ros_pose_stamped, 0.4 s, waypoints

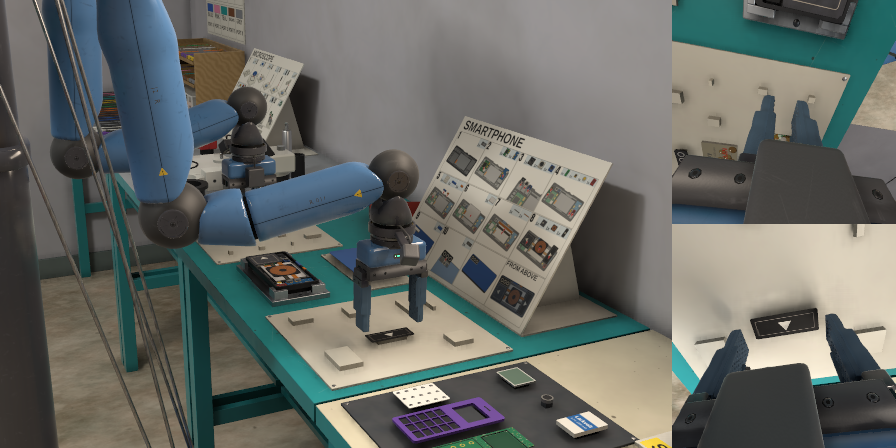R 413 -306 39, 0 0 -100, 100 0 0, 81. L 349 159 68, 0 0 -100, -100 0 0, 20. Base. Camera -170 -1396 585, 39 87 -31, 91 -41 0
right_pose: {position: {x: 0.4130, y: -0.3058, z: 0.0392}, orientation: {x: -0.708, y: -0.706, z: 0.001, w: 0.002}}
right_gripper: {position: 0.0809}
left_pose: {position: {x: 0.3494, y: 0.1590, z: 0.0676}, orientation: {x: 0.707, y: -0.708, z: -0.001, w: 0.001}}
left_gripper: {position: 0.0203}
base: {forward: 0.0000, left: 0.0000, turn_left: 0.000}

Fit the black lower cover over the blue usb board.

right_pose: {position: {x: 0.4139, y: -0.3062, z: 0.0195}, orientation: {x: -0.708, y: -0.706, z: 0.003, w: -0.001}}
right_gripper: {position: 0.0814}
left_pose: {position: {x: 0.3494, y: 0.1589, z: 0.0676}, orientation: {x: 0.707, y: -0.708, z: -0.001, w: 0.001}}
base: {forward: 0.0002, left: 0.0001, turn_left: 0.000}
